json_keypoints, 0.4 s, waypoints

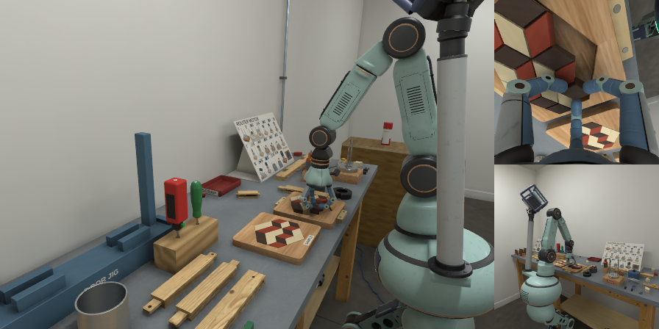R 269 3 38, 1 1 -100, -51 86 0, 28, tips 0 -23 132, 17 9 132, -20 11 132. Base. Camera 21 1004 487, 44 -85 -29, -89 -46 2
{"arm": {"points": [267.3, 1.6, 157.7, 281.1, -17.7, 37.7, 256.6, 23.1, 37.8], "thumb": [0.0, -23.5, 132.3], "index": [16.9, 9.4, 132.4], "middle": [-19.7, 10.9, 132.2]}, "base": [0.0, 0.0, 0.000]}

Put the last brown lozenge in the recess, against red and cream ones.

{"arm": {"points": [268.1, 1.4, 154.7, 281.6, -17.4, 34.7, 257.8, 22.3, 34.7], "middle": [-19.7, 10.4, 131.7]}, "base": [-0.1, 0.1, 0.000]}
